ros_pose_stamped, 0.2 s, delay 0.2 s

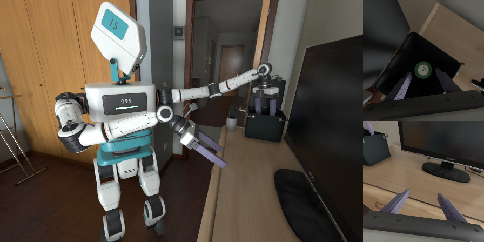R 549 255 61, 45 68 -58, 83 -56 -1, 96. L 403 691 110, 11 15 -98, 99 -12 9, 82. Camera 963 -134 386, -83 45 -33, 47 88 2
right_pose: {position: {x: 0.5489, y: 0.2552, z: 0.0608}, orientation: {x: -0.786, y: -0.417, z: -0.402, w: 0.217}}
right_gripper: {position: 0.0959}
left_pose: {position: {x: 0.4029, y: 0.6912, z: 0.1098}, orientation: {x: -0.742, y: -0.664, z: -0.090, w: 0.020}}
left_gripper: {position: 0.0820}

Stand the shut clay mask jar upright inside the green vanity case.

right_pose: {position: {x: 0.5491, y: 0.2552, z: 0.0606}, orientation: {x: -0.786, y: -0.417, z: -0.402, w: 0.217}}
left_pose: {position: {x: 0.3981, y: 0.6841, z: 0.1499}, orientation: {x: -0.723, y: -0.649, z: -0.231, w: 0.047}}
